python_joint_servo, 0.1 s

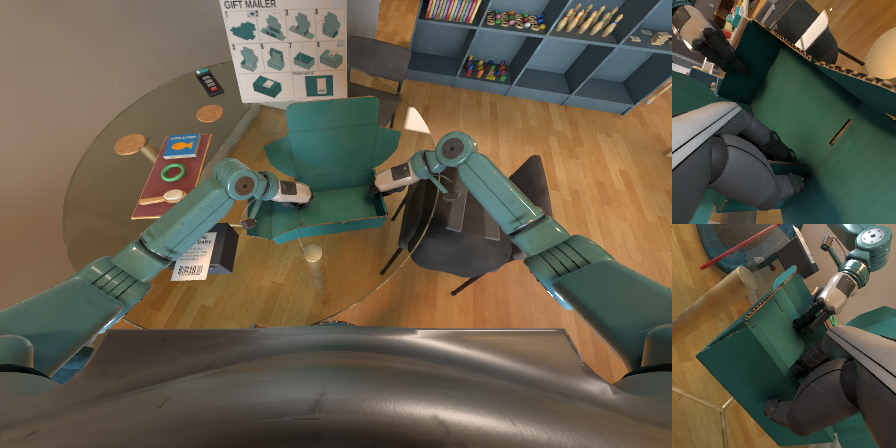R joints 43 30 -39 86 78 -69 -76, 513 -121 49, 25 14 -96, -14 98 10, 0, tips 15 38 123, 16 60 125, 7 45 65. L joints 36 30 -43 99 51 -59 -46, 500 104 22, 31 5 -95, -18 98 0, 0, tips 16 -39 123, 23 -50 125, 5 -51 124. Torso joints 278. Base. Head 0 62. Camera 144 0 564, 47 0 -88, 0 -100 0
right.servo_j([0.748, 0.518, -0.678, 1.496, 1.370, -1.200, -1.335])
right.gripper.move(0.000)
right.move_thumb(0.015, 0.038, 0.123)
right.move_index(0.016, 0.060, 0.125)
right.move_middle(0.007, 0.045, 0.065)
left.servo_j([0.621, 0.516, -0.755, 1.719, 0.892, -1.028, -0.808])
left.gripper.move(0.000)
left.move_thumb(0.016, -0.039, 0.123)
left.move_index(0.023, -0.050, 0.125)
left.move_middle(0.005, -0.051, 0.124)
torso.move(0.278)
base.move(0.000, 0.000, 0.000)
head.move(-0.001, 1.080)

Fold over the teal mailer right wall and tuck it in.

right.servo_j([0.749, 0.515, -0.679, 1.488, 1.370, -1.200, -1.340])
right.move_thumb(0.015, 0.036, 0.124)
right.move_index(0.015, 0.061, 0.125)
right.move_middle(0.007, 0.043, 0.068)
left.servo_j([0.617, 0.510, -0.761, 1.696, 0.893, -1.014, -0.823])
left.move_thumb(0.019, -0.065, 0.111)
left.move_index(0.019, -0.034, 0.117)
left.move_middle(0.005, -0.044, 0.120)
